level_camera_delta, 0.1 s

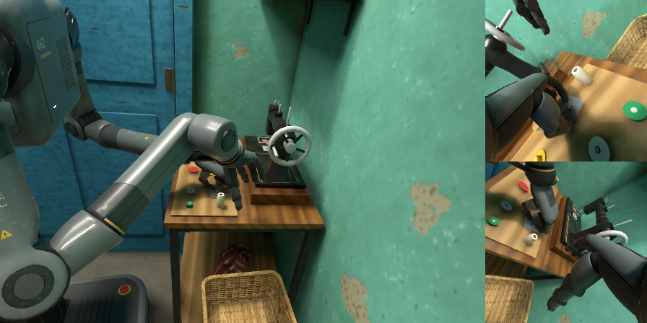R 46 414 567, 34 94 -8, 26 -1 97, 96, tips 17 -13 122, 29 106 123, 6 107 125, -18 107 121. L -26 532 721, 12 98 14, -99 10 14, 9, tips 17 -28 107, 26 -64 109, 6 -43 74, -13 -40 66. Base. Camera 548, 5 50 86, 100 -10 0

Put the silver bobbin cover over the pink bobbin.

R500500500t500500500i500500500m500500500r500500500 L500502499500500500499t500499500i500501500m500500501r500500500 B500500500
